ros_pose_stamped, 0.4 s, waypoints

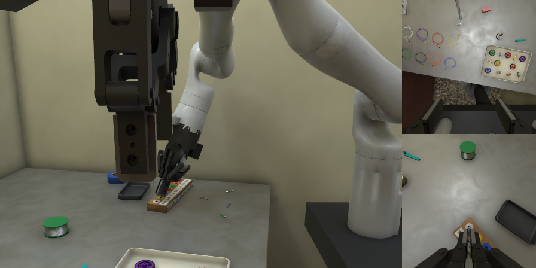R 514 -392 55, 36 21 -91, 50 -86 0, 4. L 454 165 307, 0 0 -100, 0 -100 0, 85. Camera 416 404 368, 1 -97 -23, -100 -1 0
right_pose: {position: {x: 0.5144, y: -0.3923, z: 0.0549}, orientation: {x: -0.943, y: -0.255, z: -0.208, w: 0.055}}
right_gripper: {position: 0.0039}
left_pose: {position: {x: 0.4536, y: 0.1649, z: 0.3071}, orientation: {x: -1.000, y: 0.000, z: 0.000, w: 0.000}}
left_gripper: {position: 0.0854}

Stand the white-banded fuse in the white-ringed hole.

right_pose: {position: {x: 0.5145, y: -0.3921, z: 0.0501}, orientation: {x: -0.943, y: -0.254, z: -0.205, w: 0.056}}
right_gripper: {position: 0.0038}
